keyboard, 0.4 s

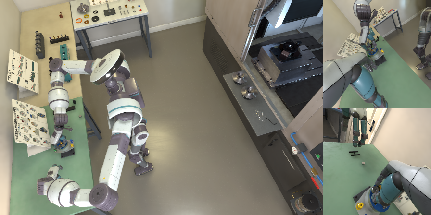R -849 1649 727, 1 100 -1, -68 0 -73, 15, tips 20 32 153, 25 80 155, 9 56 88. L -780 1611 466, -1 100 0, 34 0 -94, 108, tips 21 6 153, 30 -122 155, 6 -122 155. Base. Camera 1805, -4 84 53, 100 5 0

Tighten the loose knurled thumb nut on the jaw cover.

R> x15 thumb -12 11 0 index 12 -11 0 L> x1
